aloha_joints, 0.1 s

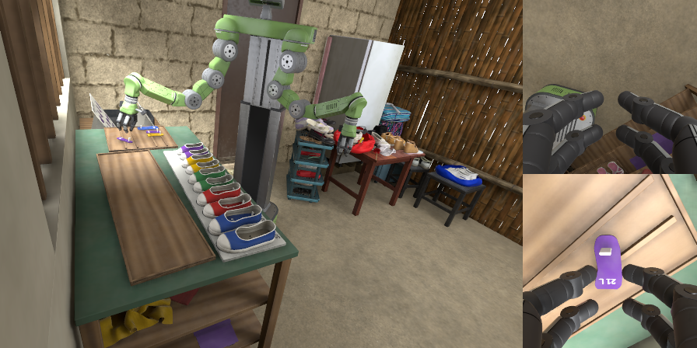R joints 36 22 12 79 131 126 86, 500 -532 864, 11 -19 -97, 98 21 7, 22, tips 19 -19 146, 18 19 146, -18 20 146, -18 -20 146. L joints 72 -22 77 62 111 158 -126, 201 563 930, 0 1 -100, 96 27 0, 12, tips 18 15 147, 18 -14 147, -18 -14 147, -18 14 147. Torso joints 713. Base. Camera 1630 598 1420, -86 -27 -44, -36 92 13
[1.256, -0.386, 1.347, 1.079, 1.934, 2.764, -2.192, 0.10, 0.018, 0.015, 0.147, 0.018, -0.014, 0.147, -0.018, -0.014, 0.147, -0.018, 0.014, 0.147, 0.634, 0.388, 0.204, 1.380, 2.279, 2.196, 1.504, 0.18, 0.019, -0.019, 0.146, 0.018, 0.019, 0.146, -0.018, 0.020, 0.146, -0.018, -0.020, 0.146, 0.713, 0.000, 0.000, 0.000]

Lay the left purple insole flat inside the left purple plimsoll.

[1.255, -0.386, 1.346, 1.079, 1.933, 2.764, -2.192, 0.10, 0.018, 0.015, 0.147, 0.018, -0.014, 0.147, -0.018, -0.015, 0.147, -0.018, 0.015, 0.147, 0.639, 0.292, 0.152, 1.491, 2.430, 1.947, 1.657, 0.18, 0.019, -0.019, 0.146, 0.018, 0.019, 0.147, -0.018, 0.020, 0.146, -0.018, -0.020, 0.146, 0.713, 0.000, 0.000, 0.000]
